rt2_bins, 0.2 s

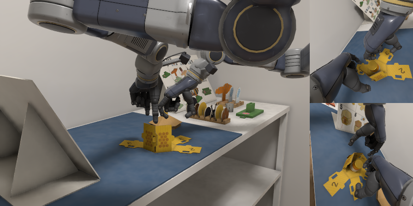R 496 5 98, 0 0 -100, 54 84 0, 34, tips 15 13 110, 15 81 112, 6 44 74, -10 40 66, -21 39 59. L 503 102 123, -3 -7 -100, -94 34 1, 53, tips 15 0 125, 15 -93 125, 7 -44 74, -10 -40 66, -21 -39 59. Base. Camera -196 596 340, 79 -58 -21, -59 -81 0

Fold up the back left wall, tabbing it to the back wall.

0 120 125 122 127 127 79 163 128 128 128 128 128 128 128 128 128 128 128 128 128 128 128 132 128 128 130 127 78 114 128 128 128 128 128 128 128 128 128 128 128 128 128 128 128 128 128 128
